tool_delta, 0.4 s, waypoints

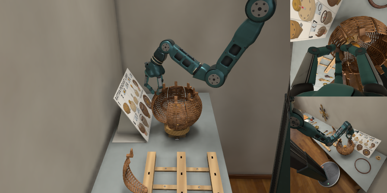R 15 602 1278, 3 100 0, 99 -3 -10, 14, tips 0 -18 152, 13 7 152, -12 7 152. Base. Camera 855, -3 44 90, 100 7 0

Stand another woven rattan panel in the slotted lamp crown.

R500500509500500499486t500502499i497498498m503498498 B500500500
